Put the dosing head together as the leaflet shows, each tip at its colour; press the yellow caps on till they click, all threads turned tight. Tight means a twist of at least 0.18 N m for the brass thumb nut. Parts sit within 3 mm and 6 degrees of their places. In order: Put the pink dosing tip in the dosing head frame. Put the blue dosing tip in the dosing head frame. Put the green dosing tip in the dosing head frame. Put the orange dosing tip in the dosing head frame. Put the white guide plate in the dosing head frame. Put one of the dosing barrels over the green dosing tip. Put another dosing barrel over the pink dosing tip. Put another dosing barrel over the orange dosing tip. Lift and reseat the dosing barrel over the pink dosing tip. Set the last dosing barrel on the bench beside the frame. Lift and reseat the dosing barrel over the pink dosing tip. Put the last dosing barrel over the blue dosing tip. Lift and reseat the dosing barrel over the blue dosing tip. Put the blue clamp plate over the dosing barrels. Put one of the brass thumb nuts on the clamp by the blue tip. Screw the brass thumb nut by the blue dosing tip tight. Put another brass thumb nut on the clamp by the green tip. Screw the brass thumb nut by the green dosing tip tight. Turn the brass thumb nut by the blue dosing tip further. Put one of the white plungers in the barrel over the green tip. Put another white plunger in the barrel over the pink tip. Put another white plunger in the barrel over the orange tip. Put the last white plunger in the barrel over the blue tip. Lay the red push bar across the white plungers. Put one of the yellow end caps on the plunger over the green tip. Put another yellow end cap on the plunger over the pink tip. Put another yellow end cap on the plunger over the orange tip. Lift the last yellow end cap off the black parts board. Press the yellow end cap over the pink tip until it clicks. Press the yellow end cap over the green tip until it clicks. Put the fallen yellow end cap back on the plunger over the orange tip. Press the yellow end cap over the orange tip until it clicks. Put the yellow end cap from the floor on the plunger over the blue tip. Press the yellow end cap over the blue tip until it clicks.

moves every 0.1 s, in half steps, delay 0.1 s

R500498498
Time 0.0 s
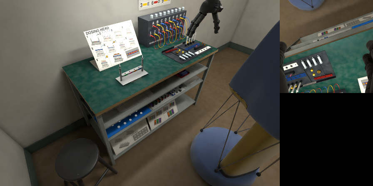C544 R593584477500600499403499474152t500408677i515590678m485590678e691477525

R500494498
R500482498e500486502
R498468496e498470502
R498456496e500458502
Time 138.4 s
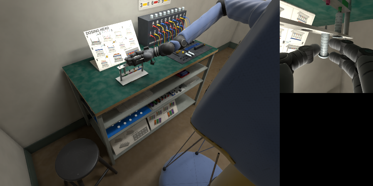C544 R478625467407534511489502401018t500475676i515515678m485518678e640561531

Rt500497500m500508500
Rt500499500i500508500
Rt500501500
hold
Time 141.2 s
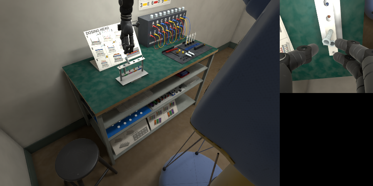C544 R474607469499600499546500411030t500473676i515525678m485526678e574484500

R478492501498486468500
R478494503496486468500
R478498503494484468500
R478504503494486468500
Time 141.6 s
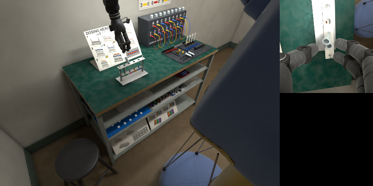C544 R470606469523597496554484417030t500473676i515525678m485526678e553481484

R484512499496488472500e399518410
R494520496497490480500e422516426
R502516496499494488500e451512451
R504506498
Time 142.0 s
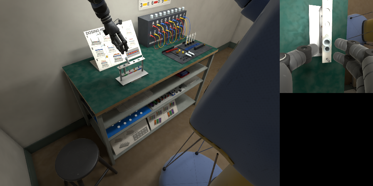C544 R468610469539592495556472422030t500473676i515525678m485526678e538483469

hold
hold
hold
R504520494498500496500e483512487
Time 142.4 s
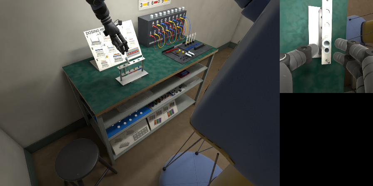C544 R468610470539592495556472422030t500473676i515525678m485526678e538483469

R511538491496500494500e475516481
R511534491e484518493
R510522495
R510512499
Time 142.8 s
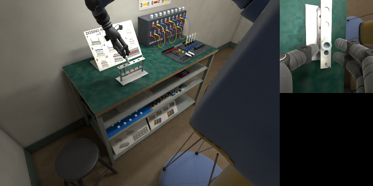C544 R470617469542591494555469423030t500473676i515525678m485526678e535486468

R508506498
hold
hold
R498498496
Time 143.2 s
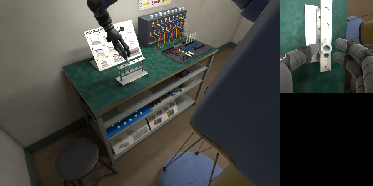C544 R471618469541591493555469423030t500473676i515525678m485526678e536486469

hold
Rt500504500i500496500m500496500
hold
Rt500504500i500496500m500496500
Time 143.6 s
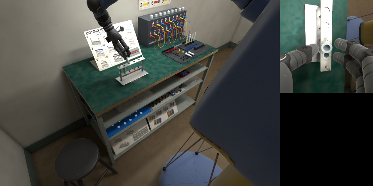C544 R471619469541591493555469423025t500476676i515523678m485523678e536486469

Rt500504500i500496500m500496500
Rt500504500i500496500m500496500
Rt500504500i500496500m500496500
Rt500504500i500496500m500496500
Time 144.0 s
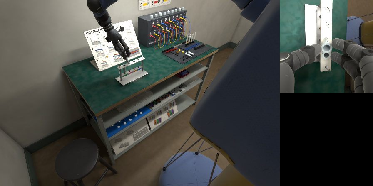C544 R471618469541591493555469423016t500480676i515519678m485519678e536486469

Rt500504500i500496500m500496500
Rt500504500i500496500m500496500
Rt500504500i500495500m500495500
Rt500504500i500495500m500495500
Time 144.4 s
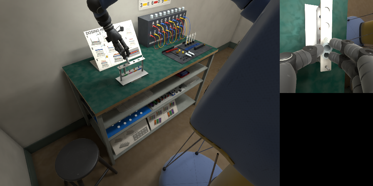C544 R471618469541591493555469423006t500485676i515514678m485514678e536486469

Rt500504500i500495500m500495500
Rt500504500i500495500m500495500
Rt500505500i500500499m500501500
Rt500501499i500499499m500499499
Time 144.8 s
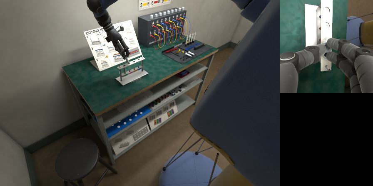C544 R471618469541591493555469423000t500489677i515510678m485510678e536486469

Rt500502498i500497498m500497498
Rt500502498m500495498
hold
hold
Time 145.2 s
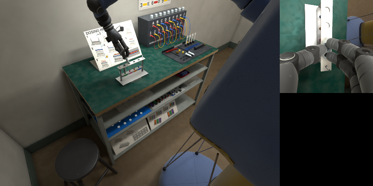C544 R471618469541591493555469423000t500489676i515509677m485510678e536486469

hold
hold
R502498496
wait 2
R506496496502500506500
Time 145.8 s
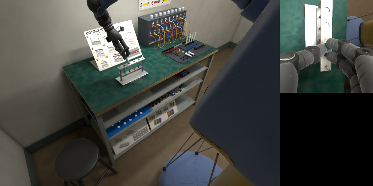C544 R471618469541591493555469423000t500489676i515509677m485510678e536486469

R512494495503500514500
R520492495503500524500
R522492495504500530500t500504498i500497499
R520492495504500528500t500505498m500495498
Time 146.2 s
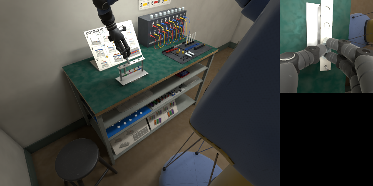C544 R474618468529596496559479422000t500489676i515509677m485510678e551482483

R516494493503500522500i500496499
R512496493501500520500
R512496495501500520500
R514496497503500520500
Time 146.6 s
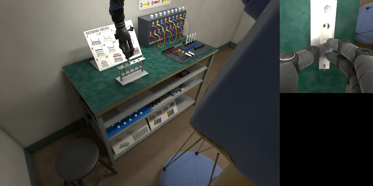C544 R477617467512599498562492422000t500489676i515509677m485510678e565481493

R516498495503500520500
R510498495501500514500
R506498498
hold
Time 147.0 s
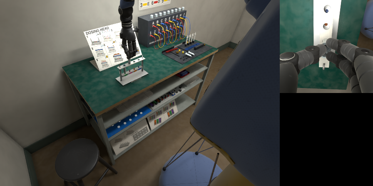C544 R479617467499600500562501422000t500489676i515508677m485510678e573481498

hold
Rt500503499i500498499m500497499
hold
Rt500505499m500496499
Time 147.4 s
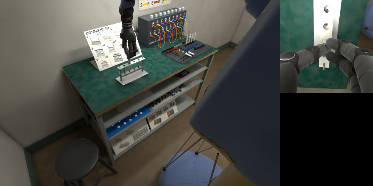C544 R479617468500600500562500421000t500488676i515508677m485510678e573481498

R498498496500500498500t500508497i500495498m500493498
R496502496502500496500t500509496i500494498m500492497
R496514496502500496500t500508496i500493497m500493497
R498522496t500509496i500493497m500493497e484514499
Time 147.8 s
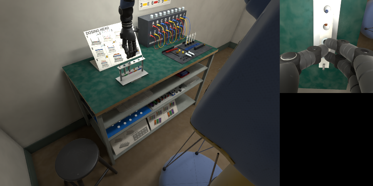C544 R479618467502600501562500422000t500493674i515506676m485506677e570481497

R500520498t500510495i500492496m500492496e490512501
Ri500492497
R502500496m500492497
R500498496
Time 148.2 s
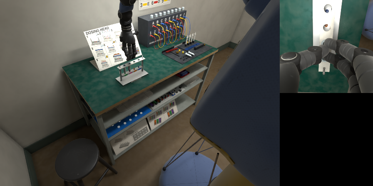C544 R479622468502600501562499421000t500494674i515505676m485505676e569482497

Rt500506497i500496498m500496498
R500496498t500495500i500506500m500506500
R500494498t500484502i500516502m500516502
R500492498t500483503i500517502m500516502
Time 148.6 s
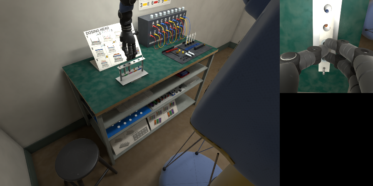C544 R479621467502600501562499421000t500489674i515510676m485510676e570482497

R504484500t500487502
R510472503500504500500
R535474518502510500500i500502500m500502500
R564488540502516498500m500501500e560494531
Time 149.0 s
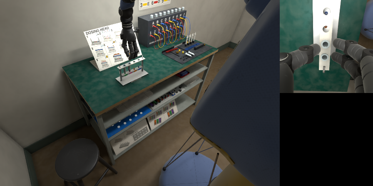C544 R482617470502600501559500419023t500476676i515522678m485522678e574480498

R583500553502522498500e574502540
R589506555502526498500e578508542
R589510555502530498500e580512540
R587512555502532498500e580514538
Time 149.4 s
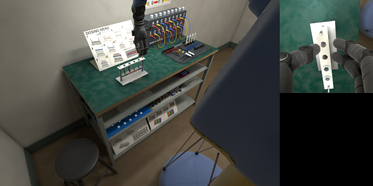C544 R502619482503600502542501409023t500476676i515522678m485522678e592480507

R589514553504534498500e585540549
R589514555504536498500e591554553
R591516557504536496500
R587516555504536496500
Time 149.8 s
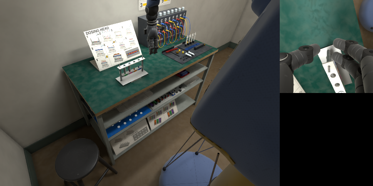C544 R522622496504600503516502401023t500476676i515522678m485522678e613488517

R587516553504538498500e585526523
R587516553506538498500e587522519
R589516553506538498500e583524515
R587518553506538498500e583526513
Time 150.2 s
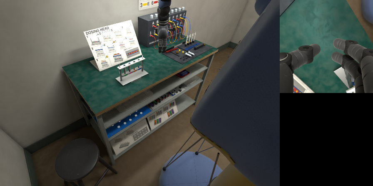C544 R542627508506600505487505401023t500476676i515522678m485522678e633493521

R587518555506538498500e584528511
R587518555506538498500e582526506
R587520555506538498500e584530505
R587522553506536500500e584532501
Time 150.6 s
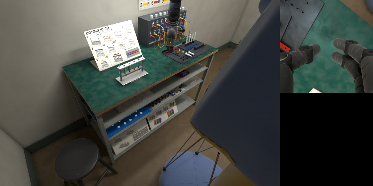C544 R562632521508599506458509410023t500476676i515522678m485522678e652499522

R587522553506534500500
R585520553506532498500
R587522555506532498500
R583524553506530500500e577536490
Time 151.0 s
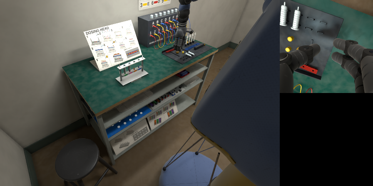C544 R581637534509599507437512423023t500476676i515522678m485522678e671507521

R583528551506526500500e573544490
R576528546504522500500e571564492
R556528535504516498500
R535530520504510498500
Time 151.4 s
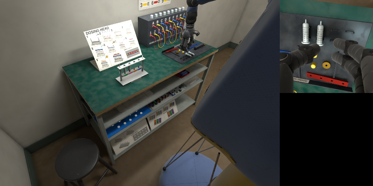C544 R598645545511599508424513436023t500476676i515522678m485522678e686517519

R512516507
hold
hold
hold
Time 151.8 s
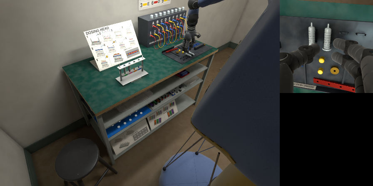C544 R600647546511599509423514437023t500476676i515522678m485522678e687519519

R500516498e504524504
R500534498e506540506
R500538498e502534506
R500530498
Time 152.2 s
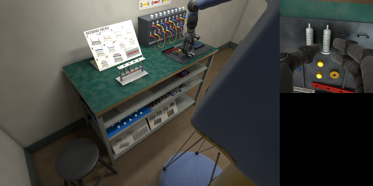C544 R600653546511599509423514437023t500476676i515522678m485522678e687524520

R500520496
R500510496500500502500
hold
R500500498
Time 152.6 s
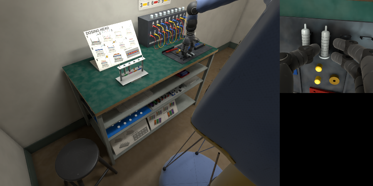C544 R600657546511599509423514437023t500476676i515522678m485521678e687526521

Rm500502500
hold
Rm500501500
R500496496
R500494496
hold
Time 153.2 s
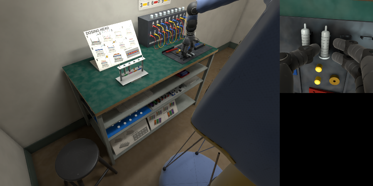C544 R600657546511599509423514437024t500476676i515522678m485523678e687526521

hold
hold
Rt500505500i500495500m500496500
hold
Ri500495500m500495500
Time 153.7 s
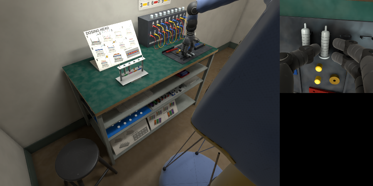C544 R600657546511599509423514437019t500479677i515519678m485520678e687526521

Rt500498500i500495500m500495500
Rt500498500i500495500m500495500
Ri500495500m500495500
Ri500495500m500501500
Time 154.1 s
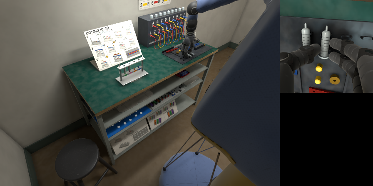C544 R600657546510599509423514437015t500477677i515514678m485516678e687526521

Ri500495500m500501500
Rt500503499i500499499m500498499
Rt500507498i500497498m500494498
Rt500510496i500495497m500491497
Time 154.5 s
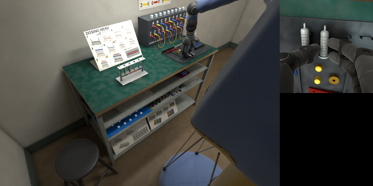C544 R600657546510599509423514437013t500478677i515512678m485516678e687526521

Rt500510496i500493497
R500492496t500509497
R500484496
R492472494
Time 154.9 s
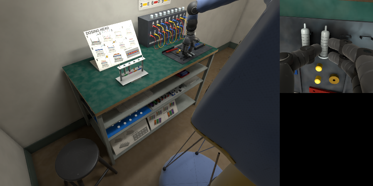C544 R600656546511599509423514437011t500479676i515512678m485515678e687526520

R477458487500496504500
R455450474499492510500e504486496
R436448458501490516500e502486496
R423450452501488520500e504490496
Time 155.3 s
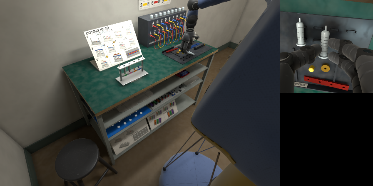C544 R590646541503600509426508434011t500479676i515512678m485515678e688522520

R419454449501484522500e506496496
R417458449501482524500e512504497
R415458447503482526500e516526499
R417458447504482528500
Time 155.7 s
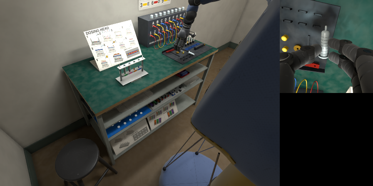C544 R571636530485598510434498425011t500479676i515512678m485515678e688523520

R417462447504482530500
R415462445504480530500
R417464447506480530500
R417464447508482532500e512514497
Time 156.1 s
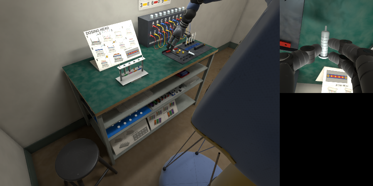C544 R552628519463592511448489416011t500479676i515512678m485515678e689525520

R419468447508482532500e506516498
R419468447510482531500e504520502
R419468447512482531500e498522504
R417470445512482533500e492526506
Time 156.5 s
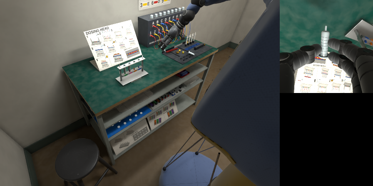C544 R533621508442581512462486408011t500479676i515512678m485515678e686527521

R415472443512484533500e485526509
R415472445514484533500e479528511
R413472445514484531500e467532514
R413476443514488529500e455534518
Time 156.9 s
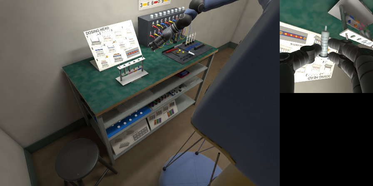C544 R514615496424564511477489403011t500479676i515512678m485515678e677531524

R413478441514490529500e445540519
R411482439514490529500e441550519
R411486439515490527500e431552518
R417498441515492525500e427562516
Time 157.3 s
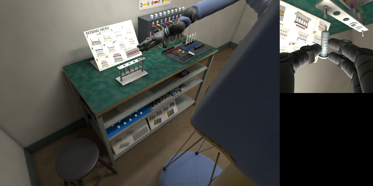C544 R494611483413548511485496401011t500479676i515512678m485515678e661538529

R427516440513494523500
R452530453509496517500
R485536473505498510500e484568499
R505528490504498506500e508544496
